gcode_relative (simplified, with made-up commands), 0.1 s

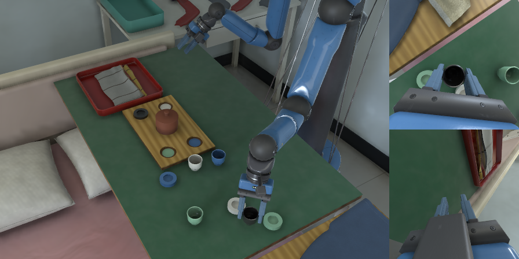R 502 -235 87, 67 0 -75, 75 0 67, 33. L 517 691 67, 18 32 -93, 87 -48 0, 49. Base. Camera 884 1376 1097, -20 -71 -67, -97 25 2

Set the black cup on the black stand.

T2 G91 G1 X1.4 Y-2.6 Z4.2 A0.0 B0.0 C-0.5 S44.8
